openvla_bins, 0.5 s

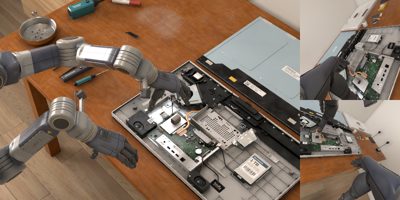R -105 163 1443, 3 66 75, 100 3 -7, 96, tips 15 -12 123, 21 106 124, 4 106 125, -13 107 122, -28 104 102. L 59 14 1563, 3 65 76, -98 17 -11, 96, tips 15 12 123, 21 -106 124, 4 -106 125, -13 -107 122, -28 -103 103. Camera 1363, -3 -65 -76

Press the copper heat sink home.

done
